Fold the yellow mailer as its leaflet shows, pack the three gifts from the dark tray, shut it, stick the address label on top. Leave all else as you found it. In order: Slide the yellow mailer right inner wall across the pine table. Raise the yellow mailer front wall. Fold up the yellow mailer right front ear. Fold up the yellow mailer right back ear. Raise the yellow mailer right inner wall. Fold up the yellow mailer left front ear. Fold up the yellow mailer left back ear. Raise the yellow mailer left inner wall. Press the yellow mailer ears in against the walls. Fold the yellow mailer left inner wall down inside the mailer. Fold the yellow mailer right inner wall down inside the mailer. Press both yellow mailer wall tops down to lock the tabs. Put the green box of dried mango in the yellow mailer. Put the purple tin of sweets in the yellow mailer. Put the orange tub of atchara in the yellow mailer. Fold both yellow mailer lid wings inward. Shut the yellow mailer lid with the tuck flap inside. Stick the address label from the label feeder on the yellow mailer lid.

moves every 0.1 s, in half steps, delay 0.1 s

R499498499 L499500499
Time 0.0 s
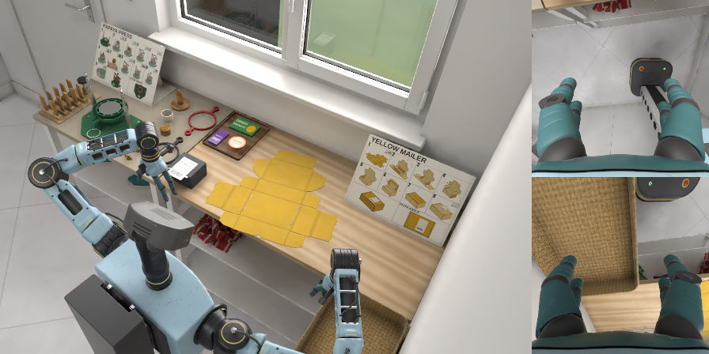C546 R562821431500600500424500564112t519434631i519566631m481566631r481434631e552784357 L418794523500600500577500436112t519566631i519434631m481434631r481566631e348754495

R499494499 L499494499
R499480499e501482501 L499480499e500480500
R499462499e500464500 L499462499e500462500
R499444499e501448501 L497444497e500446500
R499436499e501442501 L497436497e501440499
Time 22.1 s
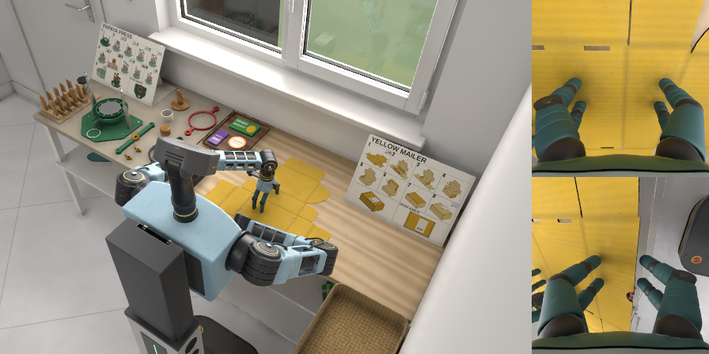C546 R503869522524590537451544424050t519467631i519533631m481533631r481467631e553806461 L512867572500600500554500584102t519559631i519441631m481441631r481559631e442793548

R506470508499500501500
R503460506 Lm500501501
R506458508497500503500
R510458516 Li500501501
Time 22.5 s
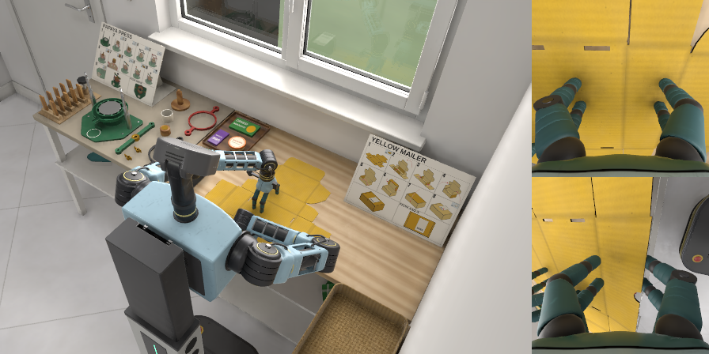C546 R504864524523590536451543424052t519467631i519535631m481535631r481467631e554804462 L512867572500600500554500584102t519559631i519441631m481441631r481559631e442793548

R513460521496500501500i500498500m500498500
R516464527496500501500
R518468530494500503500i500495500m500495500 Lt499500500
R520470534493502504500
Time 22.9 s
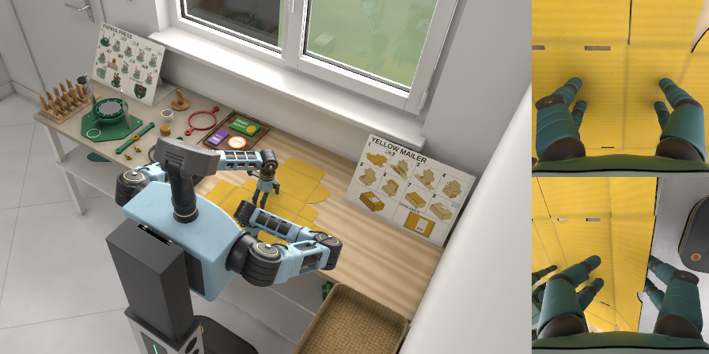C546 R506858527522592534451540423054t519467631i519537631m481537631r481467631e555801463 L512867572500600500554500584102t519559631i519442632m481442631r481560631e443793548

R521472535492502506500i500493500m500493500
R523474537492500506500i500493499m500493499 Lr500499500
R523476537492500506500i500493499m500493499
R524480538492500506500i500493499m500493499 L497508497i500499500
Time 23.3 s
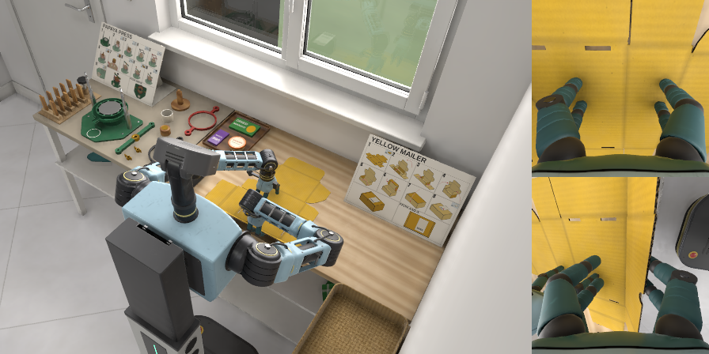C546 R510854532519594529449535421051t519467631i519535631m481535631r481467631e556798465 L512867572500600500554500584102t518560631i519442632m481442631r481560631e443793548

R526486540492500506500m500493499 Lm500499500
R526492540492500506500
R526496540492500506500i500494499 Lt500499500r500498501
R526502540492500506500
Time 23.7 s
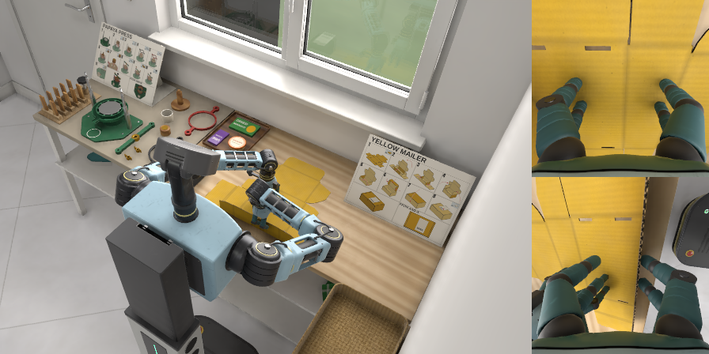C546 R514853538515596524448528419050t519467631i519533631m481533631r481467631e555796468 L512867572500600500554500584102t518559631i519441632m481441631r481560631e442793548

R526506540493500504500 Li500499499
R524512538493500504500
R523518537493500504500 Lm500499499
R523522534
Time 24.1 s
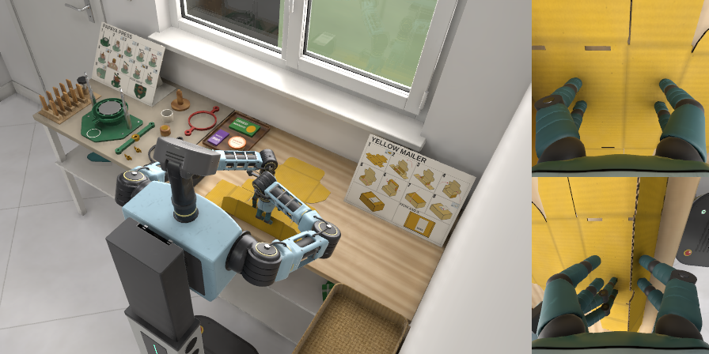C546 R517855545513597519447523418049t519467631i519532631m481533631r481467631e553796471 L512867572500600500554500584102t518559631i519441631m481441631r481560631e442793548

R520524531497500503500i500495500
R516520521i500496500m500495500 L497508497500502500500
R507510510 Li500499500
R494494492506500497500
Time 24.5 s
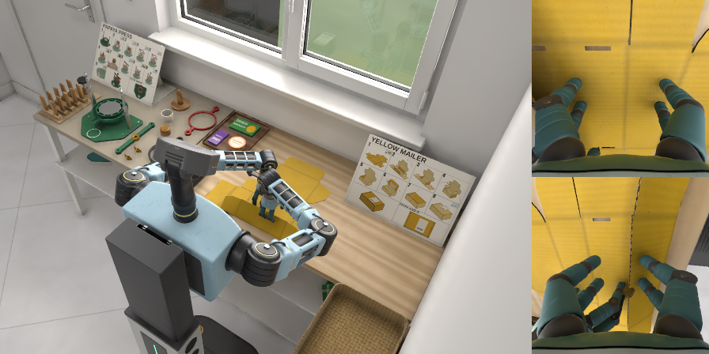C546 R519857548511598517447520417051t519467631i519534631m481534631r481467631e551796472 L512867572500600500554500584102t518559631i519442631m481442631r481560631e442793548

R483482472507502496500m500493500 Lm500498500r500497500
R469478455510502493500i500494500m500493500
R462482445510500493500 Li500499500
R455496441508500494500i500498500
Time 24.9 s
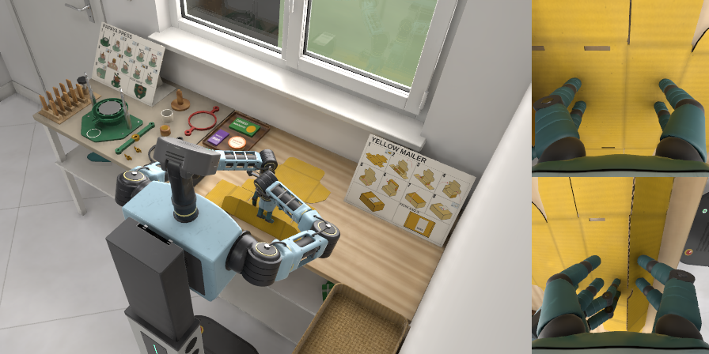C546 R516854542514597521447525419046t519467631i519529631m481529631r481467631e554796469 L512867572500600500554500584102t518559631i519440631m481441631r481559631e442793548

R452512444506500497500m500499500 Lr500498501
R449522444503500497500i500503500
R450524448503500497500i500504500m500501500 Lt501499501m500499501
R465518462m500504500
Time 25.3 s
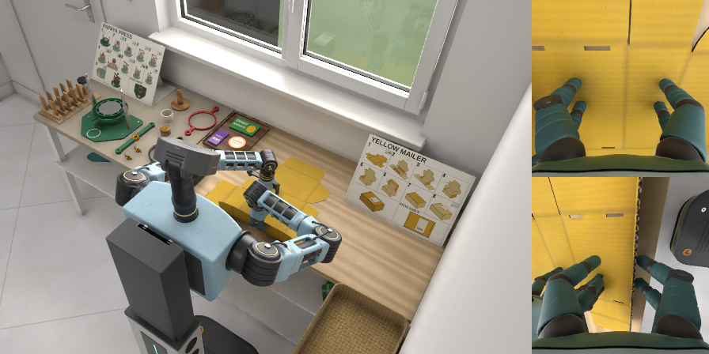C546 R508856533516596524448529420047t519467631i519530631m481528631r481467631e554799467 L512867572500600500554500584102t518559631i519440631m481441631r481559631e442793548

R482508479i500503500 Li500500501r500498501
Rm500504500
R497500497
hold
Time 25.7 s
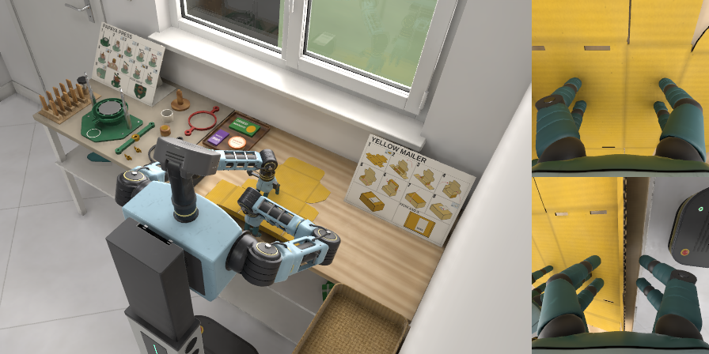C546 R506857531516596525448530420049t519467631i519533631m481532631r481467631e554800466 L513867572500600500554500584102t519559631i519441632m481441632r481559631e442793548

Lm500499499
Lt500498501i500503501m500502501r500495501
Rt500505500i500495500m500495500r500505500 L497506497t500493501i500511502m500510502r500488502
R499500499504500499500 L497496497t500485502i500523503m500523503r500476503
R499502496507498496500t500505500m500495500r500505500 L497486497t500476501i500537501m500536501r500463500
R500502494511498494500t500505500i500495500m500495500r500506500 L494486494t500477500i500537499m500537499r500463498
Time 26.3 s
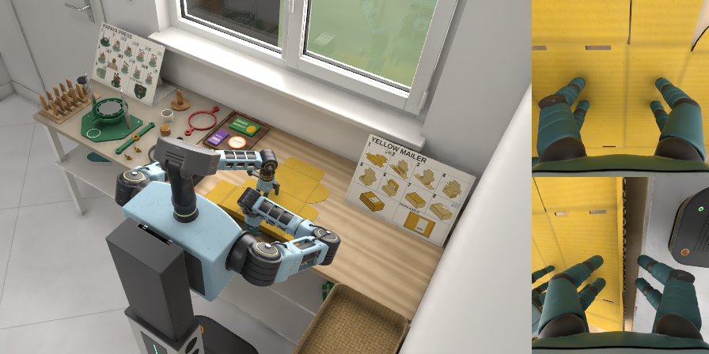C546 R506857531517595526449531420041t519471631i519529631m481529631r481471631e554800466 L512866572500600500554500584074t519546633i519456634m481456634r481543634e442793548

R499502493513498493500t500505500i500495500m500495500r500506500 L493490493t500481498i500530495m500530495r500470494
Rt500505500m500495500r500506500 L491494489t500503498i500490497m500490497r500512498
Rt500505500i500495500m500495500r500506500 L490496487t500510499i500479499m500480499r500522500
Rt500505500i500495500m500495500r500506500 L491498489m500478500
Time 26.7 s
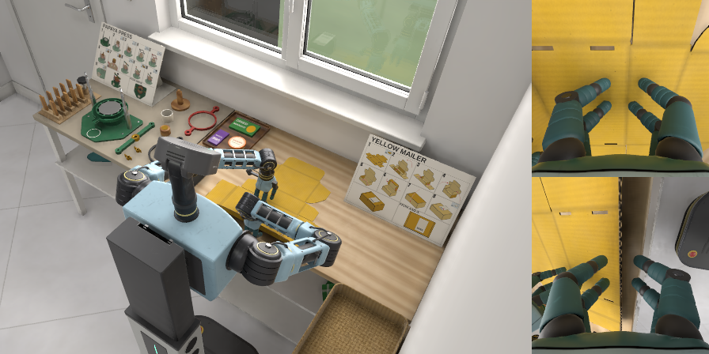C546 R506858530520593532450537422031t519477631i519524631m481523631r481478631e554801465 L511864571500600500554500584052t519537631i519469632m481469632r481531631e439793550

Rt500505500m500495500r500506500
Rt500505500i500496500m500495500r500506500
Rt500505500i500496500m500495500r500506500
Rt500505500i500496500m500495500r500506500
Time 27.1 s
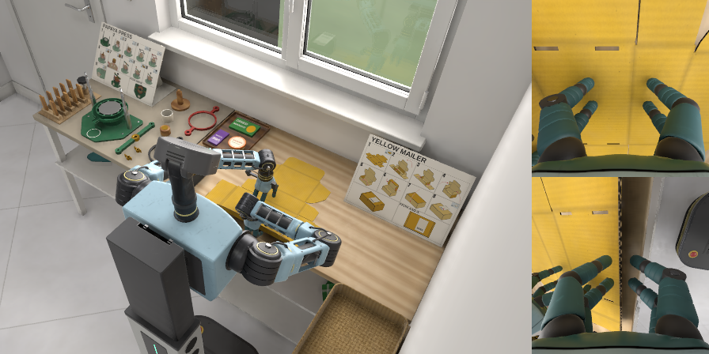C546 R506858530520593532450537422020t519483631i519519631m481518631r481484631e554801465 L511865570500600500554500584069t519542631i519457632m481458631r481542631e439793550

Rt500505500i500496500m500495500r500506500
Rt500505500i500496500m500495500r500506500
Rt500505500i500496500m500495500r500506500
Rt500505500i500496500m500495500r500506500
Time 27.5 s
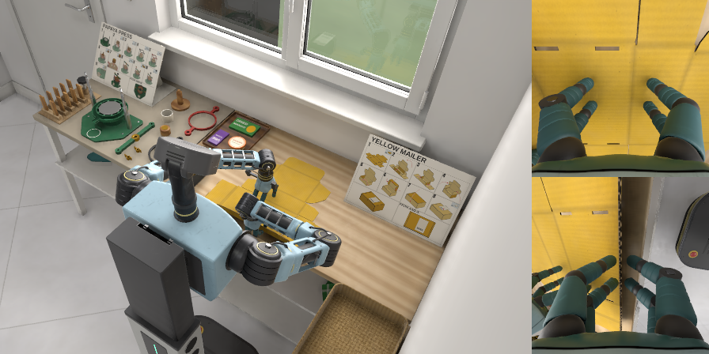C546 R506858530520593532450537422010t519489631i519515631m481512631r481491631e554801465 L511864570500600500554500584069t519542631i519457632m481457631r481543631e439793550

Rt500505500i500496500m500495500r500505500
Rt500505500i500496500m500495500 L497498494
Rt500504500i500496500m500500499r500501499 L496500493
Rt500504498i500495498m500493497r500508496 L493500490
